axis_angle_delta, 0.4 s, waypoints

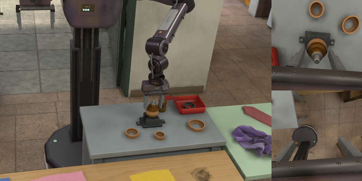R 448 -284 439, 0 0 -100, 0 -100 0, 110. L 558 193 97, 0 0 -100, -1 -100 0, 60. Base. Camera 1930 -336 1094, -80 26 -53, 26 96 8

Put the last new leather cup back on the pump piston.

right position: 0.0 0.0 0.0
left position: 0.5 -0.8 5.2; rotation: -0.04 -0.09 -1.00 1.0; gripper: 7.9
base: 0.0 0.0 0.0
